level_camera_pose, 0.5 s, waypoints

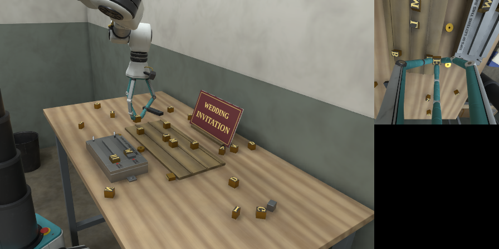R -174 436 1068, -7 100 -4, -97 -8 -23, 17, tips 0 -18 199, 16 10 199, -7 4 196. Base. Camera 529, 1 40 92, 100 -3 0
R457609517493600496403492477017t500500500i500500500m500500500 B500500500

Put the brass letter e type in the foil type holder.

R453610479488599492401487492002t500508498i493490497m501500500
